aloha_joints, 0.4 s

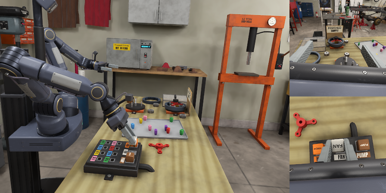R joints 99 28 82 102 124 -36 11, 464 -502 98, 59 -12 -80, -19 -98 0, 27. L joints 44 -29 -1 140 90 60 49, 360 271 265, 94 -34 -7, -35 -94 -6, 110. Torso joints 411. Base. Camera 411 -1292 472, 11 96 -25, 99 -10 5
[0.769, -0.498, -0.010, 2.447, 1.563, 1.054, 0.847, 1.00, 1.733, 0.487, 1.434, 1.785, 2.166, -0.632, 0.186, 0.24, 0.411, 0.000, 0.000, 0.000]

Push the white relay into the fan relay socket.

[0.770, -0.499, -0.010, 2.447, 1.564, 1.053, 0.848, 1.00, 1.712, 0.530, 1.388, 1.788, 2.128, -0.602, 0.167, 0.01, 0.411, 0.000, 0.000, 0.000]
